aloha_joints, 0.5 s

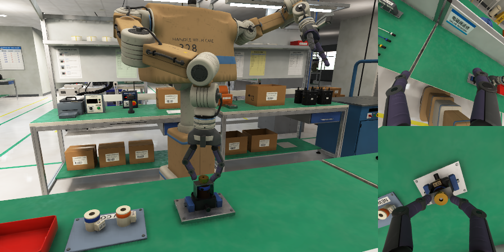R joints 69 14 -89 59 -76 -15 81, 430 -188 109, 0 0 -100, 61 79 0, 38, tips 0 -28 146, 0 27 147. L joints 15 107 8 138 -58 6 -106, 370 372 455, 60 -21 -77, 16 -91 37, 126, tips 0 75 146, 0 -74 147. Torso joints 660. Base. Camera 955 -515 419, -85 46 -25, 47 88 0
[0.258, 1.873, 0.139, 2.409, -1.009, 0.105, -1.854, 1.00, 0.000, 0.075, 0.146, 0.000, -0.074, 0.147, 1.204, 0.245, -1.555, 1.031, -1.318, -0.265, 1.405, 0.30, 0.000, -0.028, 0.146, 0.000, 0.027, 0.147, 0.660, 0.000, 0.000, 0.000]

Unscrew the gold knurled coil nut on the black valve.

[0.258, 1.875, 0.141, 2.408, -1.009, 0.108, -1.853, 1.00, 0.000, 0.075, 0.146, 0.000, -0.074, 0.147, 1.165, 0.246, -1.461, 1.012, -1.357, -0.332, 2.464, 0.22, 0.000, -0.023, 0.146, 0.000, 0.022, 0.147, 0.659, 0.000, 0.000, 0.000]
